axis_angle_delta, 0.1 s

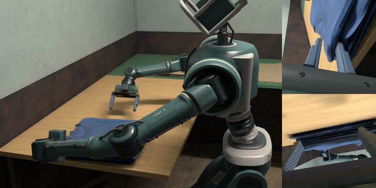R 493 -228 869, -1 80 -60, -100 -2 -1, 108. L 585 186 879, 3 -94 -35, -1 35 -94, 28. Base. Camera -3 1293 1489, 24 -91 -33, -97 -25 -3

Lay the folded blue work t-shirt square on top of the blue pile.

left position: 0.0 -0.1 0.2; gripper: 3.4
base: 0.0 0.0 0.0
